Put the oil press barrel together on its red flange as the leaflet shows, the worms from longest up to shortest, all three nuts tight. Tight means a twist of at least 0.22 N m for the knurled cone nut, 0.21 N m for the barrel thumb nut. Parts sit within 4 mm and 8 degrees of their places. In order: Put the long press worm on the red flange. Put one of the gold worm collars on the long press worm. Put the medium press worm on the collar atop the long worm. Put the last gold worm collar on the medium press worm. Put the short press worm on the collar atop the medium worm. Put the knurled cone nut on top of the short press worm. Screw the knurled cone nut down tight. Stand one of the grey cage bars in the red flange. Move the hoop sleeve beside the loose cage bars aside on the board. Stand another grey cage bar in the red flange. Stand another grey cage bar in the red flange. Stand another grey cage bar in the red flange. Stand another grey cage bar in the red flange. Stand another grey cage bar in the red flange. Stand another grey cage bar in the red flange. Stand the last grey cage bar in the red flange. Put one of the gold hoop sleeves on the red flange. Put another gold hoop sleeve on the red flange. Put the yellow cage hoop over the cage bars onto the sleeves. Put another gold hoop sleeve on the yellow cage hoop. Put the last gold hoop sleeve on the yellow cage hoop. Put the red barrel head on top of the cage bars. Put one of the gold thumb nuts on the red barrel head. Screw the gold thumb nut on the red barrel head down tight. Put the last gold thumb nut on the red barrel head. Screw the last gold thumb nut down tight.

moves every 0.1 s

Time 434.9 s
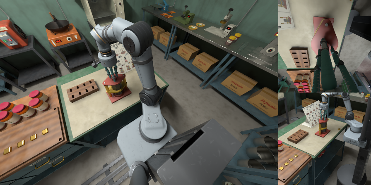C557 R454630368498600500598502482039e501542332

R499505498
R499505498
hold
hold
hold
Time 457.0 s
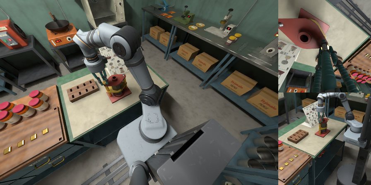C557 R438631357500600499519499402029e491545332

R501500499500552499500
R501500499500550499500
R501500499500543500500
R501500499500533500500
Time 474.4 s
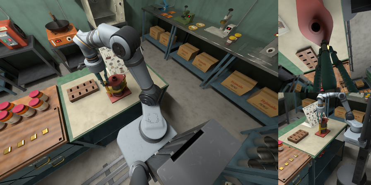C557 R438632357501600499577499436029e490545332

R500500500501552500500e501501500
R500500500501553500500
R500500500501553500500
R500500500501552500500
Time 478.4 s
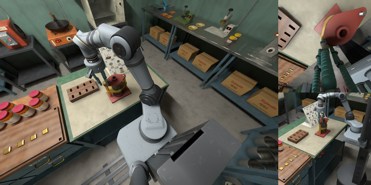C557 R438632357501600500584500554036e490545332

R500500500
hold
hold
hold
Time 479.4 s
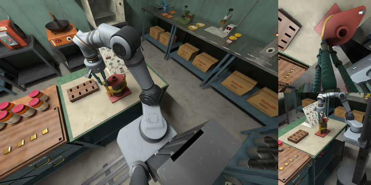C557 R438632357501600500589500545029e490545332

R500500500500537500500e501502502
R500500500500537500500
R501500500500538500500
R501500500500537500500
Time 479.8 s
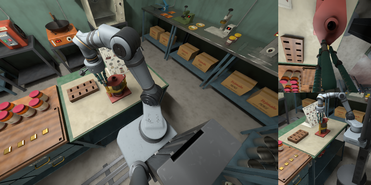C557 R438632357501600500600499491029e490546332

R501500500500528500500
R501500499500519500500
R501500499500519500500
R501500499500522500500
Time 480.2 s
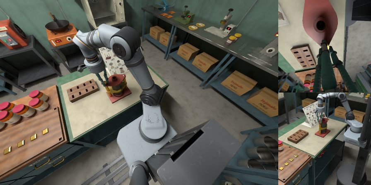C557 R438632357501600500590499456029e490546332

R501500499500523500500
R501500499500524500500
R501500499500524500500
R501500499500523500500
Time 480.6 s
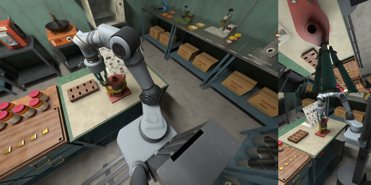C557 R438632357501600499572499430029e490546332

R501500499500523500500
R501500499500524500500
R501500499500524500500
R501500499501523500500
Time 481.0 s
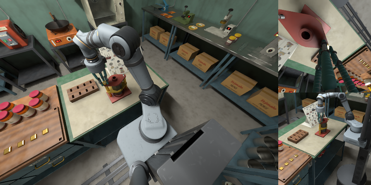C557 R438632357501600499540499408029e490546332

R501500499501518500500
R500500500500497500500
hold
hold
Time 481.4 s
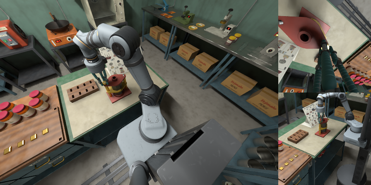C557 R438632357501600499533499406029e490545332

hold
hold
R500500500500506500500
R500500500500513500500
R500500500500517500500
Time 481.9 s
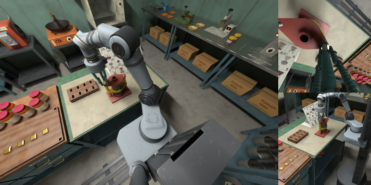C557 R438632357501600499526499403029e490545332

R500500500500516500500
R500500500500511500500
hold
hold
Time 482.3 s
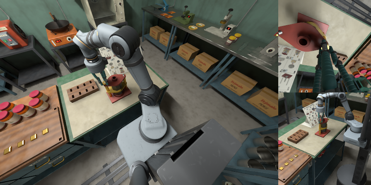C557 R438632357501600499513499401029e489545332

R500500500500502500515
R500500500500502500513
hold
hold
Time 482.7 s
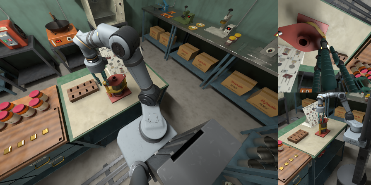C557 R438632357501600499511499401042e490545332

hold
R500499500
R500498500
R500493500
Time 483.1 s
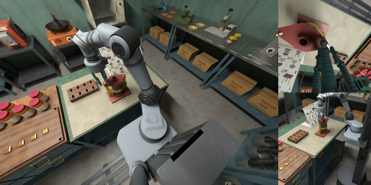C557 R438631357501600499511499401042e490545332

R500486500
R500478500
R500474500
R500478500
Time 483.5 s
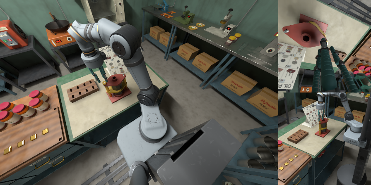C557 R438622357500600499511499401042e490544331

R500485499
R500492500
hold
hold
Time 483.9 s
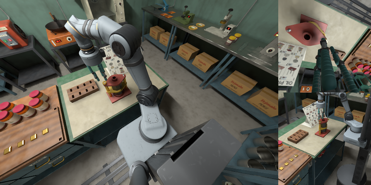C557 R438619357501600499511499401042e490544330

hold
B500499500
B500490500
B500476500
B500464500
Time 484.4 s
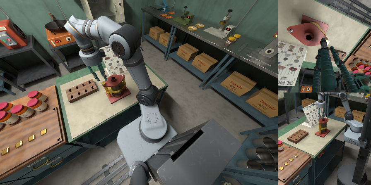C557 R439619357501600500511499401042e493543332

B499463500
B499472500
R498500497
hold
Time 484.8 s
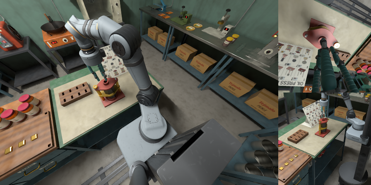C557 R438619357500600499511499401042e489544330

hold
hold
hold
hold
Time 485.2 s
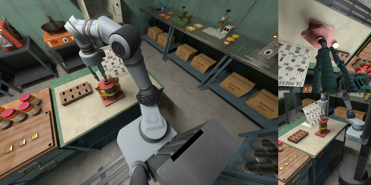C557 R438619357501600499511499401042e490544330

hold
hold
hold
R502496506
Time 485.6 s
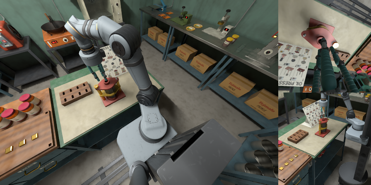C557 R438619357501600499511499401042e490544330

R504493513500498500500
R508500524500488500500
R512509534500476500500
R515518543500470500500
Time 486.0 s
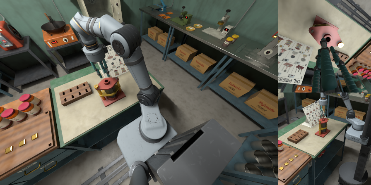C557 R442619366501600499529499404042e490545335

R516523548500470500503
R518525549500470500500
R520525549501469500500
R524525547501469501500
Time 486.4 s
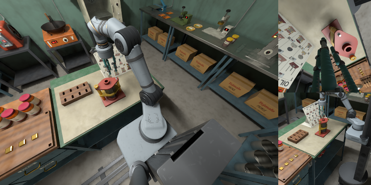C557 R449630387501600499568498427045e490551347

R528525545501469501500
R532525543501470500500
R535525540501470500500
R537524537501470500500
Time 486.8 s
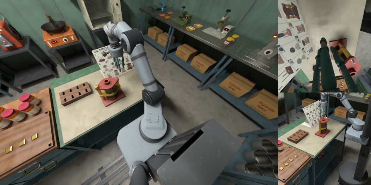C557 R462641406501600499594499465045e495557358

R538524536501470500503
R538525536500470500500
R538525537500470500500
R538525537501470500500
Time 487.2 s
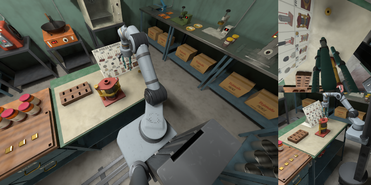C557 R479652422501600499600499510048e502566370

R539524536501470500500
R539524536501469500500
R537525535501469500500
R531524531501473500500
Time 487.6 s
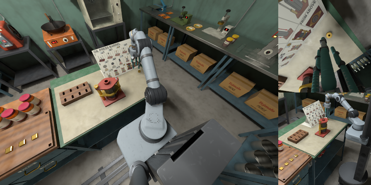C557 R495662437500600499585500553048e509579381

R524522525501478500500
R515518517501487500500
R508513510
R502507504
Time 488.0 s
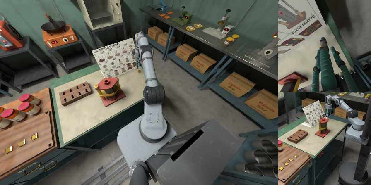C557 R502670445499600499572501569048e512591387

hold
R500500501
hold
R500500501
